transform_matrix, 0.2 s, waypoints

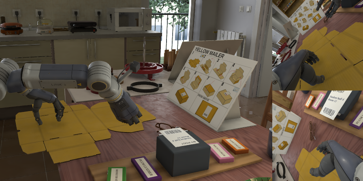R 730 -153 872, 40 86 -31, 41 -47 -78, 67, tips 15 6 124, 21 88 126, 4 88 125, -13 88 122, -27 89 109. L 465 19 786, 7 1 -100, -100 -6 -7, 53, tips 15 -13 124, 21 -80 125, 4 -81 125, -12 -81 122, -28 -83 109. Base. Camera 391 -1042 1219, 36 89 -30, 93 -37 1
right matrix: 0.819 0.414 0.397 0.730 -0.179 -0.473 0.863 -0.153 0.545 -0.778 -0.314 0.872; gripper: 0.067; thumb: 0.015 0.006 0.124; index: 0.021 0.088 0.126; middle: 0.004 0.088 0.125; ring: -0.013 0.088 0.122; little: -0.027 0.089 0.109
left matrix: 0.062 -0.995 0.074 0.465 -0.998 -0.061 0.005 0.019 -0.001 -0.074 -0.997 0.786; gripper: 0.053; thumb: 0.015 -0.013 0.124; index: 0.021 -0.080 0.125; middle: 0.004 -0.081 0.125; ring: -0.012 -0.081 0.122; little: -0.028 -0.083 0.109
base: 0.000 0.000 0.000

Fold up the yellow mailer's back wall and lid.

right matrix: 0.818 0.413 0.400 0.738 -0.180 -0.477 0.860 -0.146 0.546 -0.776 -0.315 0.849; little: -0.027 0.091 0.109
left matrix: 0.061 -0.979 0.195 0.463 -0.998 -0.060 0.015 0.018 -0.003 -0.195 -0.981 0.773; thumb: 0.015 -0.012 0.124
